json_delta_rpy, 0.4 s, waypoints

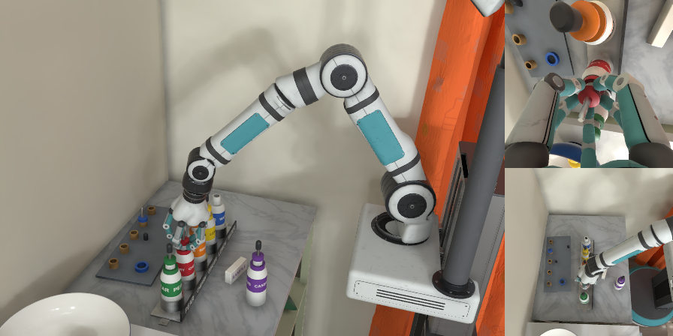R 615 101 160, 23 -2 -97, -52 85 -14, 30, tips 0 -22 147, 22 -7 146, 13 20 146, -13 18 146, -21 -6 147. Base. Camera 139 1166 995, 23 -85 -46, -96 -28 4

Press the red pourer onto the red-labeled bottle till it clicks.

{"arm": {"position": {"x": 0.5, "y": -0.8, "z": 28.2}, "grip": 0.23, "thumb": {"thumb_x": 0.0, "thumb_y": -3.3, "thumb_z": -0.2}, "index": {"index_x": 3.1, "index_y": -1.0, "index_z": 0.0}, "middle": {"middle_x": 2.1, "middle_y": 3.1, "middle_z": -0.1}, "ring": {"ring_x": -2.1, "ring_y": 3.1, "ring_z": -0.2}, "little": {"little_x": -3.1, "little_y": -1.0, "little_z": 0.0}}, "base": {"forward": 0.1, "left": 0.1, "turn_left": 0.0}}
